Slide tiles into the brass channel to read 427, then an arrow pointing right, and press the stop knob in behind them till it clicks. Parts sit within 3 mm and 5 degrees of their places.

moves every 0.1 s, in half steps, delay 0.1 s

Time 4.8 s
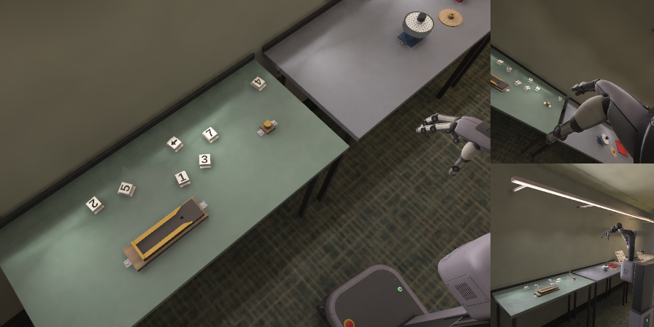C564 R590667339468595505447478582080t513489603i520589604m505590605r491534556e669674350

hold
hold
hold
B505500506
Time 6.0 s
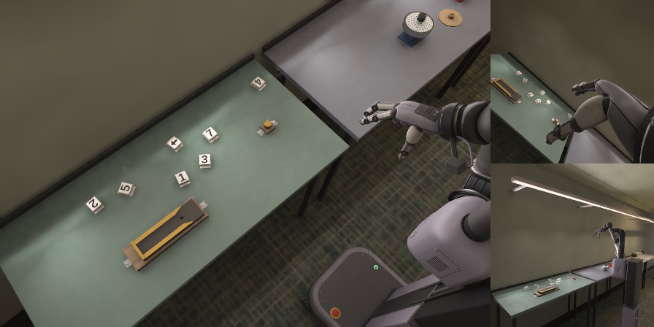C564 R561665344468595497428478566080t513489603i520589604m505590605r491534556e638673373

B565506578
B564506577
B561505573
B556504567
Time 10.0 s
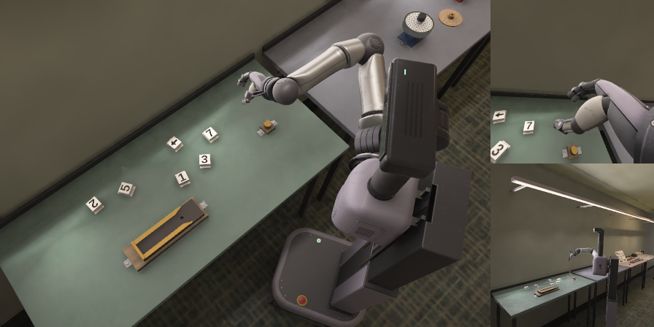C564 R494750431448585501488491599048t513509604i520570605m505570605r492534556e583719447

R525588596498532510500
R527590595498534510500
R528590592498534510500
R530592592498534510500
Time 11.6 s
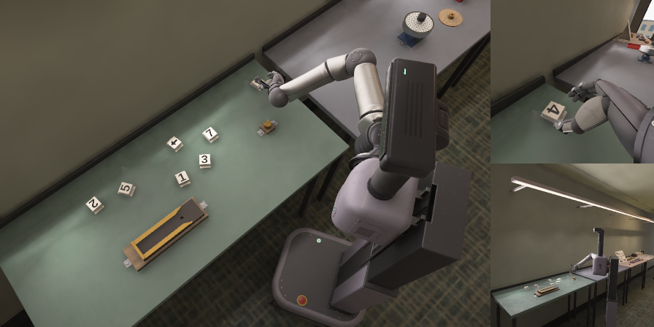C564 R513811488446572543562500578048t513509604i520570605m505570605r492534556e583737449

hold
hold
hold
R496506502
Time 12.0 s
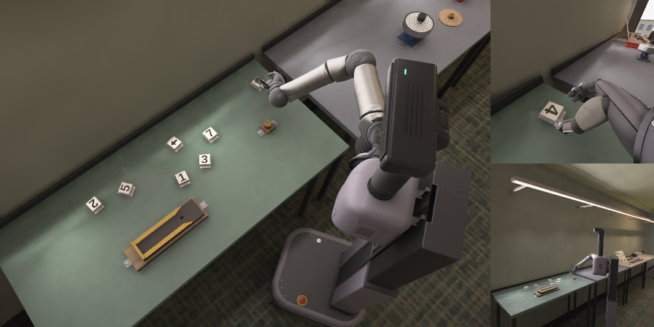C564 R514812488446572543563500578048t513509604i520570605m505570605r492534556e583739449

R493516509
R486530519
R480538524
R474542526
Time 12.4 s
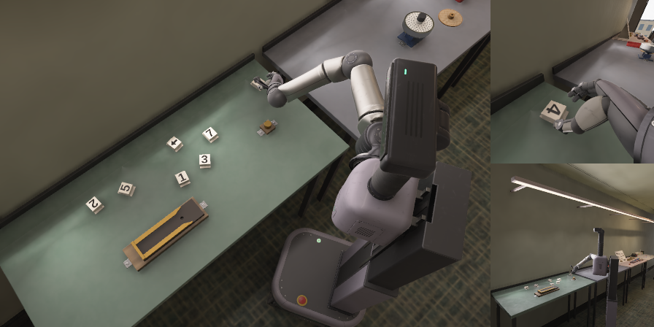C564 R513815490446572543563500578048t513509604i520570605m505570605r492534556e580739449

R474538522
R480528515
R489516509t500504500i500496500m500496500
R495506504t500511500i500488500m500489500
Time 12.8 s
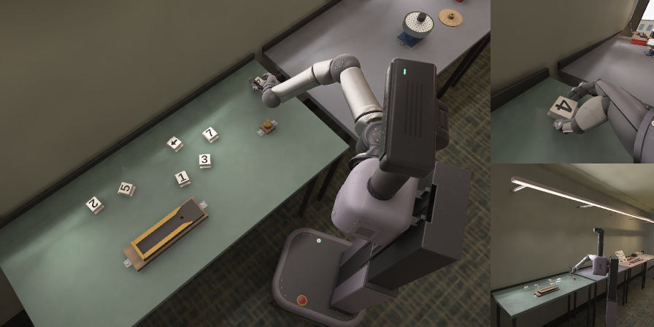C564 R508822495446572543563500578048t513509604i520570605m505570605r492534556e572742448

R496502502t500505500i500498500m500498500r500500499
Ri500498500m500498500
Rt500501499i500498499m500498499
Rt500508499i500493499m500493499r500500499
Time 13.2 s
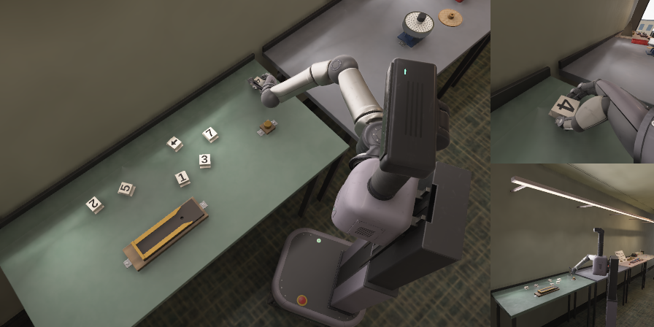C564 R507823495446572543563500578038t513515605i520565606m505565605r492534555e570743447

R501498497t501515497i499490498m500491498r500500497
Rt501517497i499491499m500492498
Rt501518497i499491499m500492498
Rr500500498
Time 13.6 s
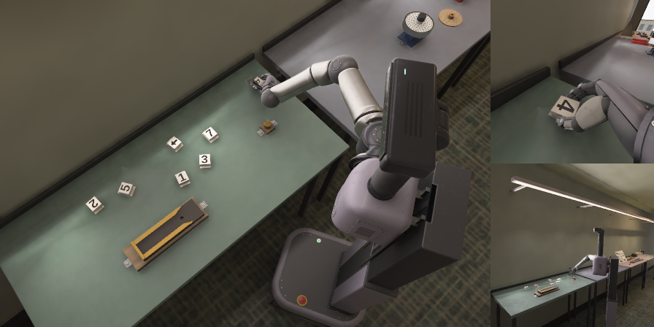C564 R507823495446572543563500578033t513516604i520562605m505562605r492534552e570743447

R501496497t501517496r500500498
Rr500500498
hold
Ri499491498r500500498
R501498497
hold
Rt502517496r500501498
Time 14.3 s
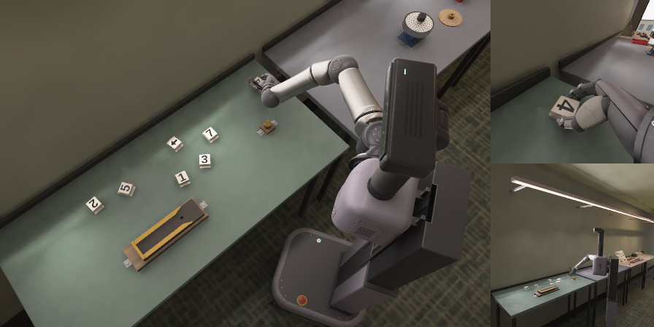C564 R507823495446572543563500578033t512516604i520562605m505562605r492534549e571743447

R501492497
R501484497
R501468497
R499452498r500501500
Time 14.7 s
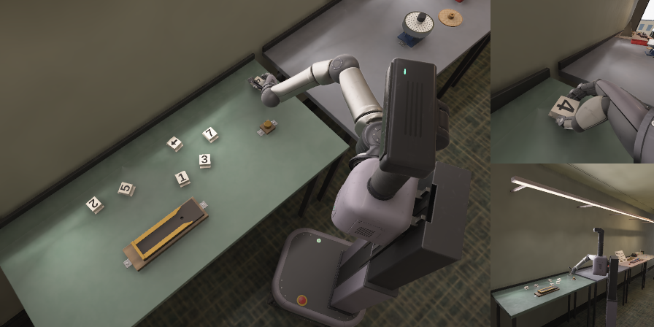C564 R508821495446572543563500578033t513516604i520562605m505562605r492535547e571742448

R499444498
R501450497
R501466497
R499482498
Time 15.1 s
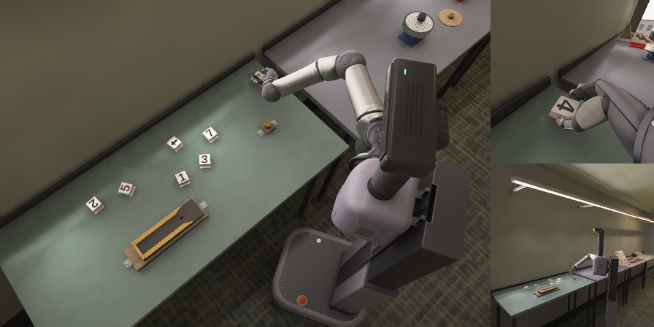C564 R508813495446572543563500578033t513516604i520562605m505562605r492536547e575739449

R499492498
hold
hold
hold
B501502501
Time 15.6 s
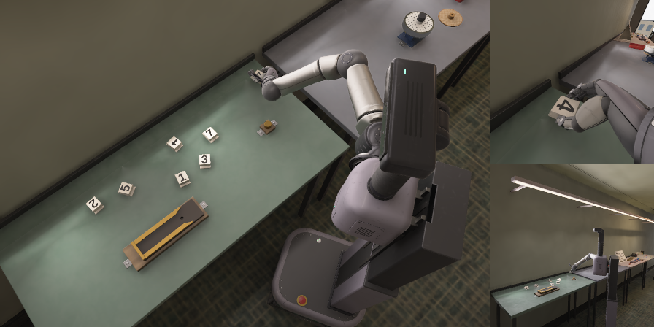C564 R508812495446572543563500578033t513516604i520562605m505562605r492536547e576738449

B505506503
B511513506
B518520509
B524528512
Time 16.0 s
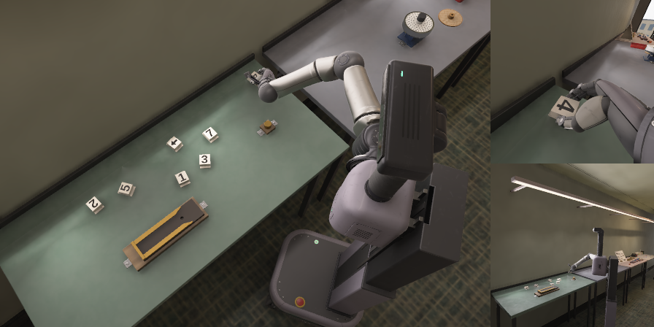C564 R502812492445572543562500579033t513516604i520562605m505562605r492536547e573738447

B529534515
B533539517
B537543519
B540547521
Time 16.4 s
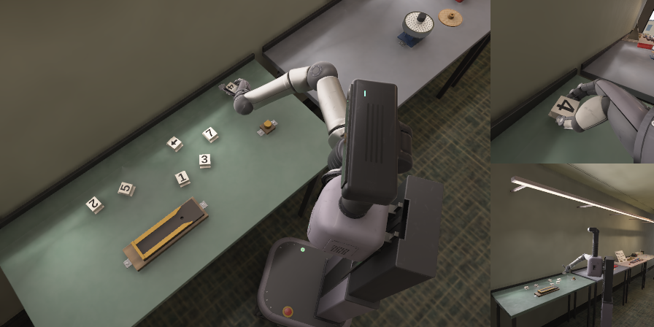C564 R478812477444572540558500581033t513516604i520562605m505562605r492536547e553738437

B543551523
B545553524
B546554524
B546554524
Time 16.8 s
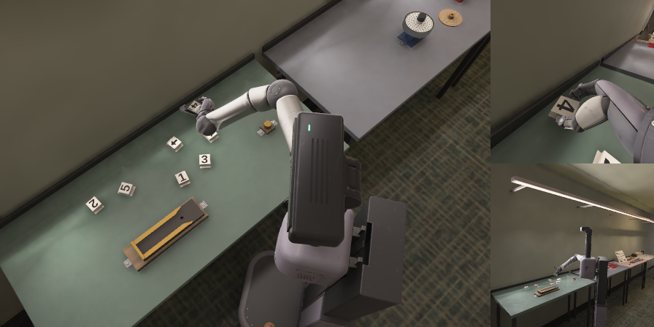C564 R444812454441572536553500585033t513516604i520562605m505562605r492536547e522738419

B545554524
B543552523
R503498497501500502500 B541549522
B538545520
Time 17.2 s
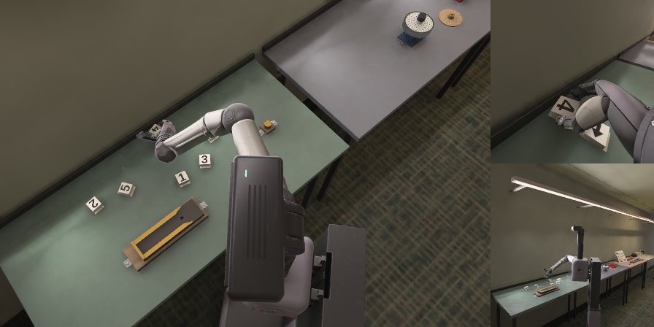C564 R411812427439572532547500589033t513516604i520562605m505562605r492536547e491738398

B535541518
B531536516
B526530514
B520523511
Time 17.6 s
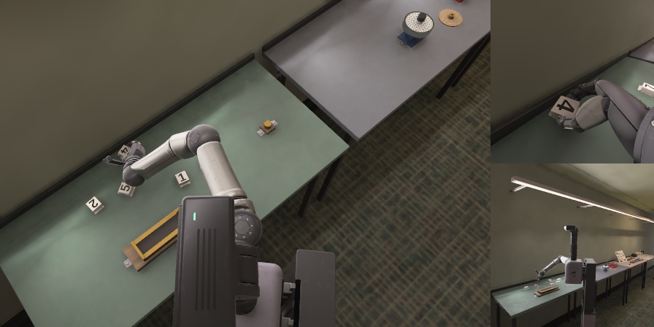C564 R388812406437572529542500591033t513516604i520562605m505562605r492536547e469738380

B514516507
B508509504
hold
hold
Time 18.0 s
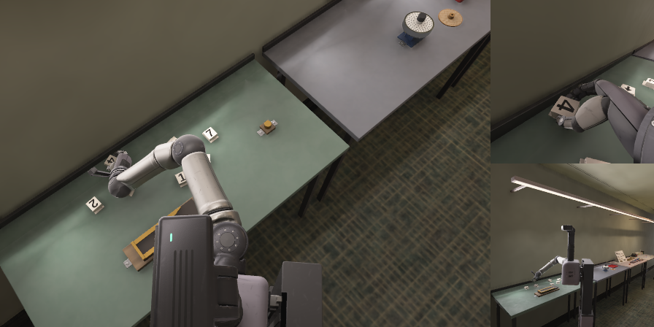C564 R380812398436572528540500592033t513516604i520562605m505562605r492536547e459738372

hold
hold
hold
hold
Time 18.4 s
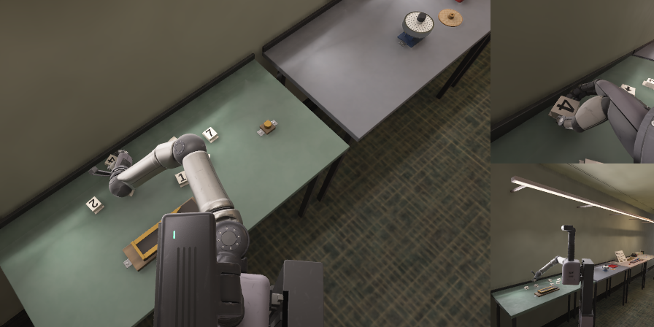C564 R380812399436572528540500592033t513516604i520562605m505562605r492536547e459738372

Rt503517496r500501499
hold
hold
R507492495500494500500
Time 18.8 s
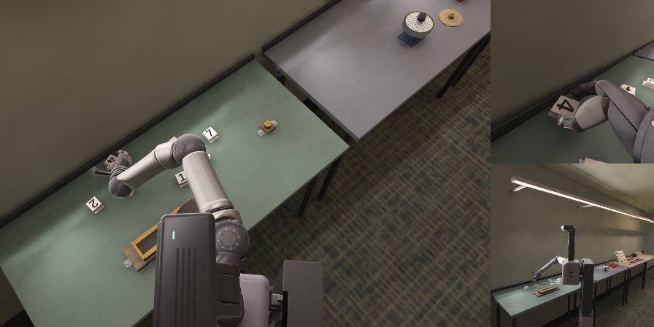C564 R380812398436572528540500592033t514516604i520562605m505562605r492536546e459738372

R516486491500484500500
R532476484500468500500
R547468478500452500500
R559466471500438500500
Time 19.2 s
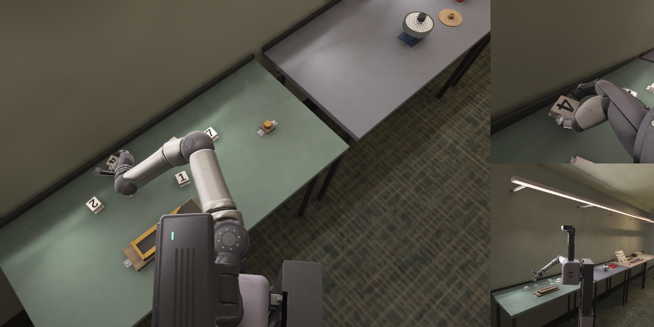C564 R382810397434572522532500595033t514516604i520562605m505562605r492537546e465738374

R563468465500432500500
R566474461500428500500
R564480462501428502500t500517496m499492498
R563486465501428502500
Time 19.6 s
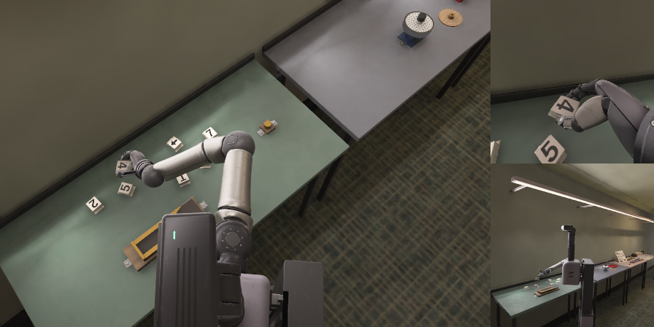C564 R393805391431572495494501600033t514516604i520562605m505562605r492537546e492742378

R564490467501428502500
R557492472500434500500
R549494473500440500500
R544494475501446502500
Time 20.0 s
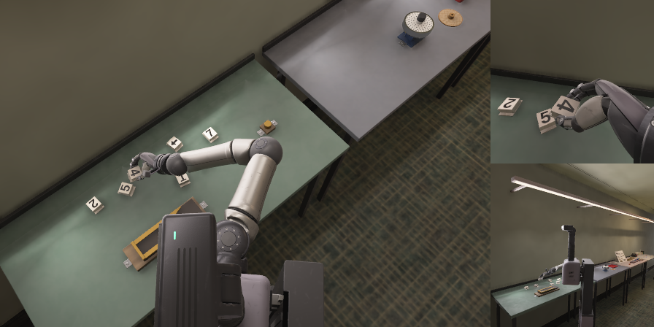C564 R406803384441572464449501586033t513516604i520562605m505562605r492537546e511742374

R539496475501448502500
R539498475501450502500e469424504
R541500470500446500500e467438503
R549502466499440498500e470456502
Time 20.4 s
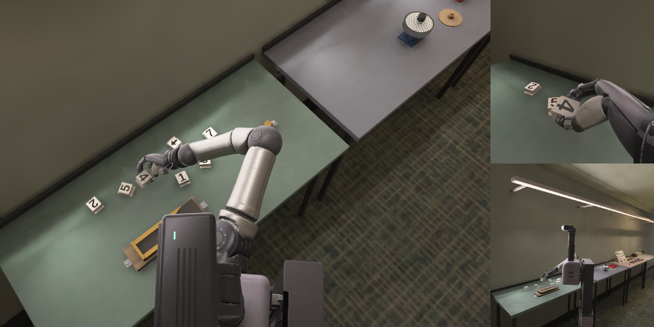C564 R413802380453572448425499566033t513516604i520562605m505562605r492537546e509728374

R556502463499432498500
R559502460499428498500
R561502459499428498500
R559502460499428498500
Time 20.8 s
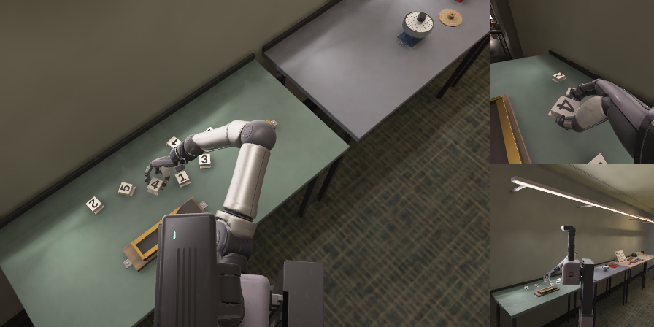C564 R424803373478572434405499531033t513516604i520562605m505562605r492537546e505722374

R559502460499428498500
R558504458498426501500
R558508456498426501500
R558514456500428500500
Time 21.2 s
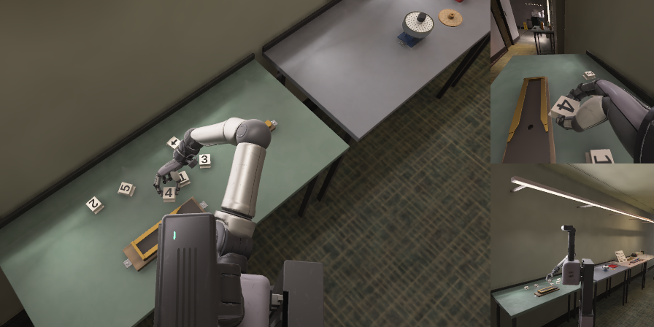C564 R435804367508572431401500488033t513516604i520562605m505562605r492537546e502723375

R556518459500430500500
R555520460499432498500e475520508
R549522462499440498500t500517496i500491498e473516507
R538518471500454500500
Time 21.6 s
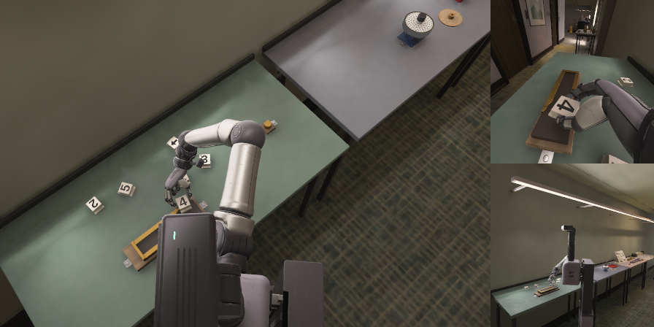C564 R446807360536572440415500448033t513516604i520562605m505562605r492537546e498726376

R524514479500468500500
R512506488
hold
hold
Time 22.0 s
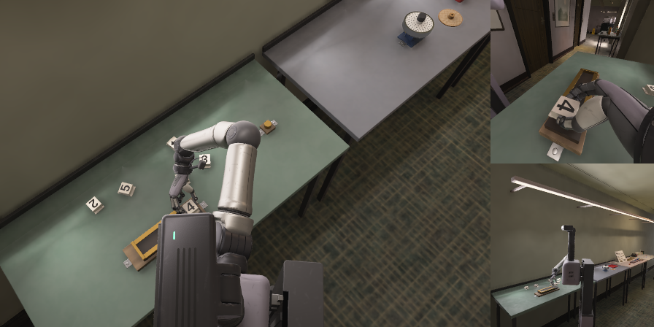C564 R451809357546572448425499433033t512516604i520562605m505562605r492537546e495728377

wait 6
R497500499
hold
hold
hold
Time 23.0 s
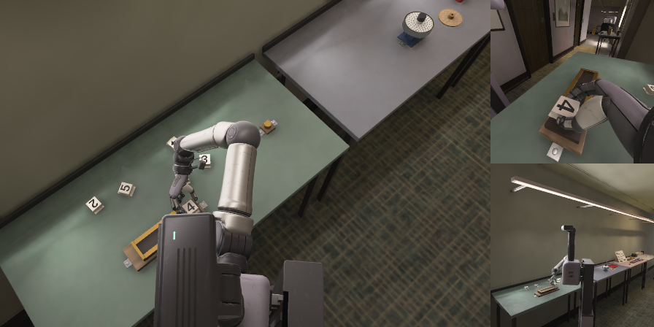C564 R451809357546572448425500433033t512516604i520562605m505562605r492537546e495728377

R497508499503500501500
R495516498503502501500
R492526497503502501500
R489528494503504501500
R483522485t502517496i499491498
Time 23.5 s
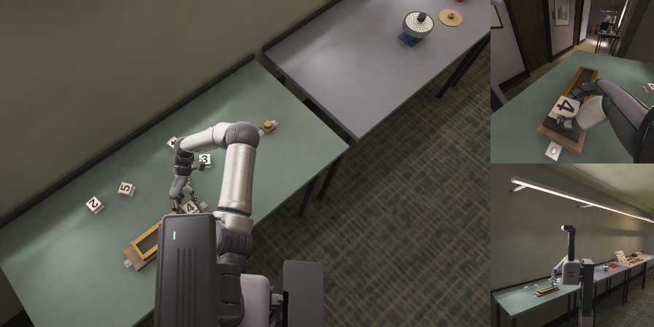C564 R450812357545572448425500434033t512516604i520562605m505562605r492537546e494730377

R475512478
R467504468
R459500463
R452500459
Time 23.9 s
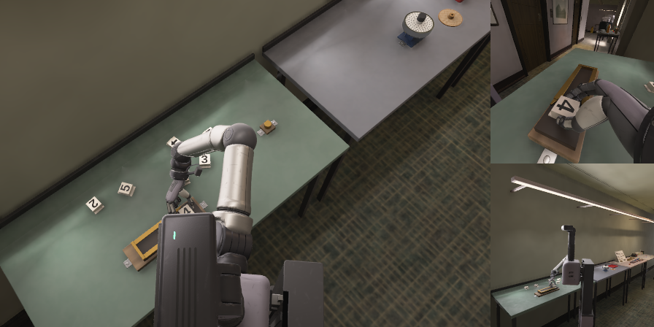C564 R447815354545573448424500435033t513516604i520562605m505562605r492537546e493732378

R448500454
R445500452
R443500448
R441500447
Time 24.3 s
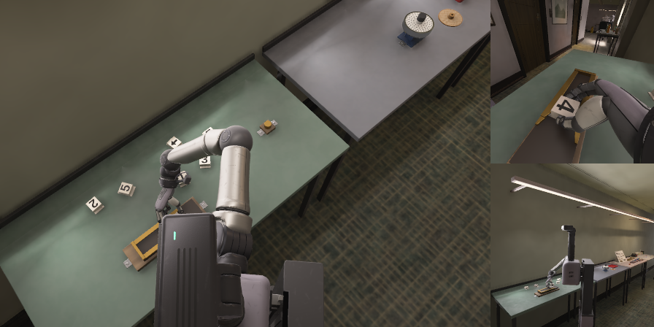C564 R439815348545573448424500435033t513516604i520561605m505562605r492537546e490736378

R441500447
R441500447
R444500450t501513498i499494499m500494498
R454500458t500504500i500498500m500498500
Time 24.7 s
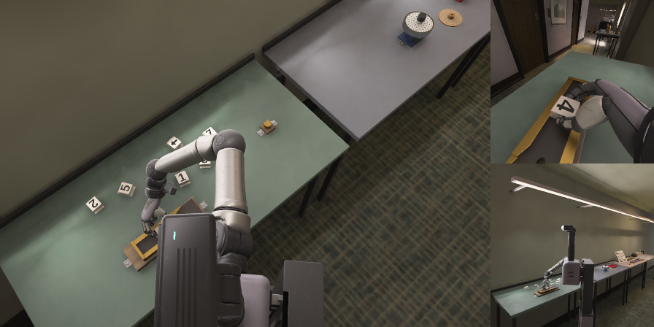C564 R428815338545573448424500435033t513516604i520561605m505561605r492537546e485742378

R468500470t500499500i500501500m500501500
R481500482t500498500i500502500m500502500
Rt500498500i500504500m500504500
Rt500497500i500505500m500505500
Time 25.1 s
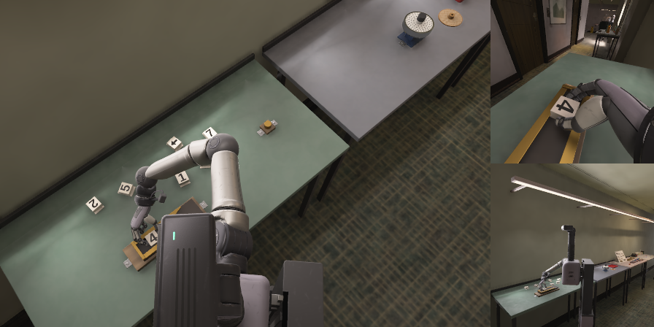C564 R422815332545573448424500435036t513513605i520563605m505562605r492537546e481745377

Rt500494500i500506500m500509500r500499504
Rt500496500i500505500m500509500
Rm500508500r500499504
Rr500499505
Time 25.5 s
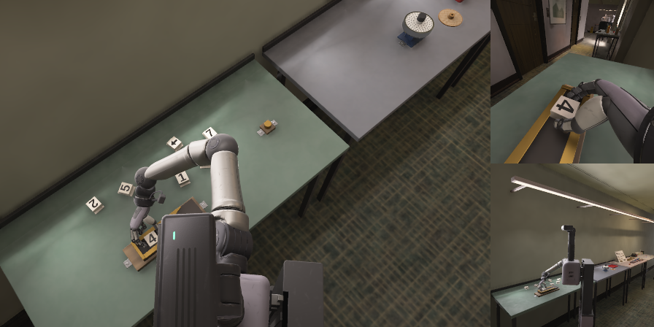C564 R421815332544573448424500435048t513509605i520569605m505570605r492536549e480746377

R499494498
R499486498m500501500r500499504
R500474500500502500500m500498500
R498464501500506500500m500497500
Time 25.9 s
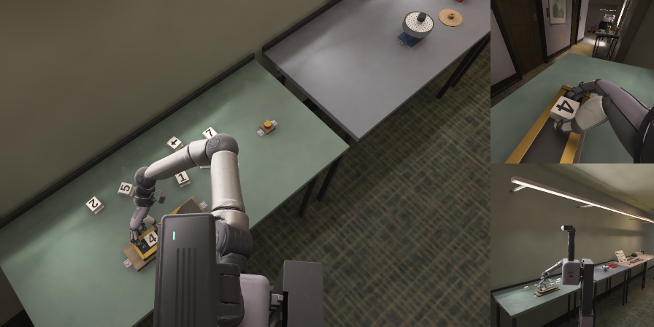C564 R421814332545573448424500435051t513508605i520570605m505574605r492534554e480745377

R492460506500520500500m500497500
R484460509500534500500m500498500
R476468515500550500500
R471474519500560500500m500499500
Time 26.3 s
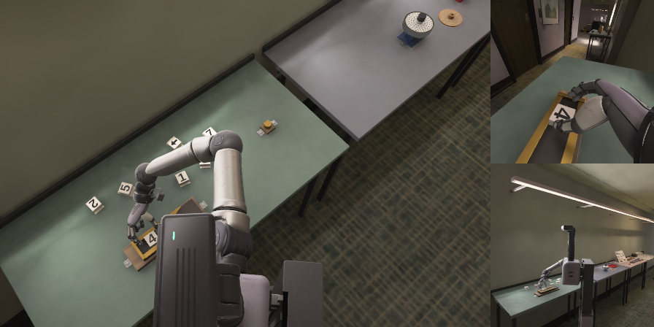C564 R420808333539573444418500443050t513508605i520570605m505571605r492534555e484741378

R469482519500568500500
R467486520500572500500e535458496
R467488520500572500500
R467490518500572500500
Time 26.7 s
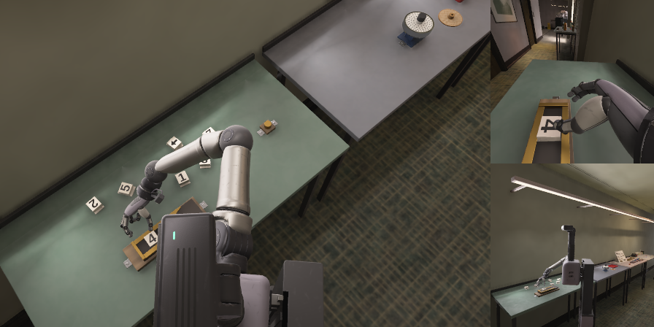C564 R413804336515573433402500478049t513508605i520570605m505570605r492534555e491734378

R467494518500572500500
R467496518500572500500
R466498517500572500500
R466498517500572500500
